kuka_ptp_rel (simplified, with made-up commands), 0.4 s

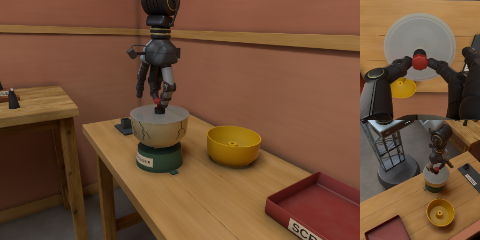R joints 17 31 22 105 -15 47 -64, 701 0 220, 0 0 -100, 22 97 0, 28, tips 0 -27 176, 30 94 176, 0 24 178, -30 102 174. Torso joints 513. Camera 225 -577 420, 66 67 -34, 72 -69 3

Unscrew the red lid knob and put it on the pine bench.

PTP_REL {A1 7.91, A2 2.49, A3 10.89, A4 -0.29, A5 -7.93, A6 2.32, A7 -34.33}
GRIP(13.6)
